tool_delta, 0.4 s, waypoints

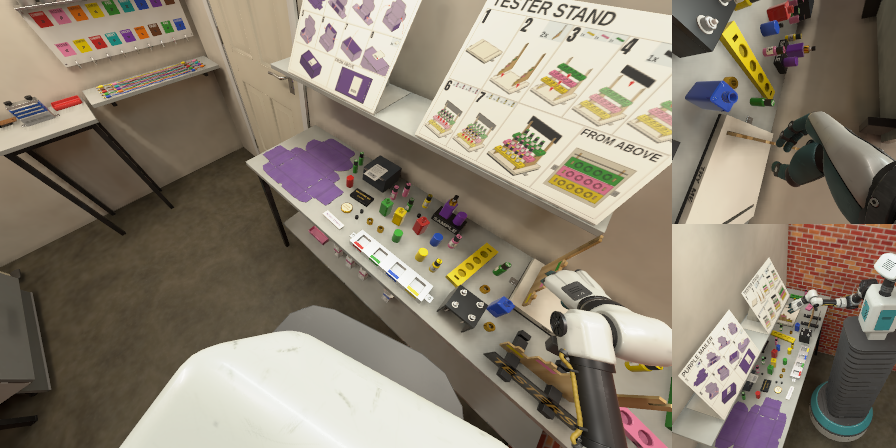R 575 573 182, 65 74 14, -28 6 96, 22, tips 15 29 125, 24 65 125, 6 65 125, -10 40 66, -22 39 60. Base. Head 26 55. Camera 711, 0 82 57, 100 0 0

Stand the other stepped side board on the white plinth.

R541430465545497547499t500499499i501501500r500500499l500500499 B500500500
